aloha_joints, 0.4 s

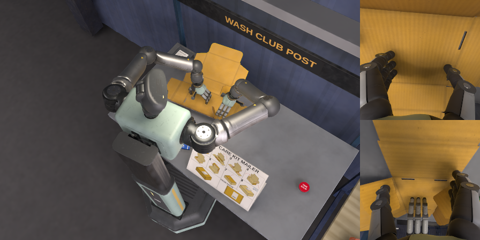R joints 84 37 -119 94 -42 4 -42, 503 -135 39, -1 33 -94, -99 -13 -4, 126, tips 0 -77 145, 23 74 146, 0 74 147, -23 73 147. L joints 76 12 -107 80 -67 -10 68, 503 37 19, 0 -1 -100, -1 100 -1, 105, tips 0 62 145, 23 -60 146, 0 -60 146, -23 -60 147. Torso joints 820. Base. Camera -398 -545 1864, 34 30 -89, 48 -87 -11
[1.321, 0.216, -1.874, 1.390, -1.167, -0.179, 1.181, 0.83, 0.000, 0.062, 0.145, 0.023, -0.060, 0.146, 0.000, -0.060, 0.146, -0.023, -0.060, 0.147, 1.461, 0.648, -2.080, 1.646, -0.729, 0.066, -0.734, 1.00, 0.000, -0.077, 0.145, 0.023, 0.074, 0.146, 0.000, 0.074, 0.147, -0.023, 0.073, 0.147, 0.820, 0.000, 0.000, 0.000]

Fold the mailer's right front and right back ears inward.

[1.304, 0.204, -1.887, 1.357, -1.150, -0.172, 1.155, 0.71, 0.000, 0.054, 0.147, 0.023, -0.057, 0.147, 0.000, -0.060, 0.147, -0.023, -0.061, 0.147, 1.458, 0.488, -2.059, 1.646, -0.827, -0.055, -0.583, 1.00, 0.000, -0.075, 0.145, 0.023, 0.074, 0.146, 0.000, 0.073, 0.147, -0.023, 0.072, 0.147, 0.819, 0.000, 0.000, 0.000]
